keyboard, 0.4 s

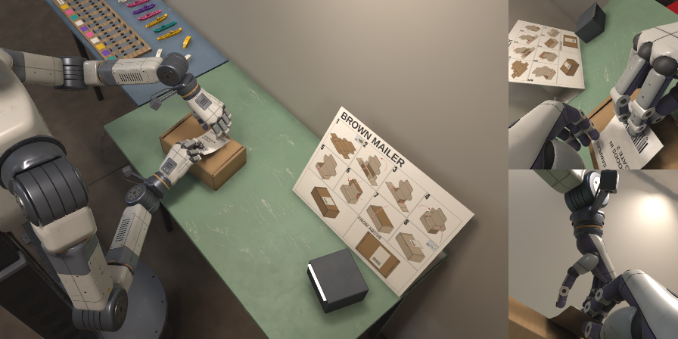R -167 1039 830, 60 42 68, 31 -91 29, 0, tips 15 43 124, 24 53 126, 6 55 124, -10 43 56, -22 42 51. L -126 1029 886, 11 99 13, -78 0 62, 40, tips 15 -20 125, 21 -74 125, 4 -74 125, -12 -75 122, -27 -77 109. Base. Camera 1927, 0 81 59, 100 0 0

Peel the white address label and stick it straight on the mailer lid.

R> a1 f4 thumb 0 -1 1 index 0 -1 0 middle 0 -1 0 L> d3 f25 s1
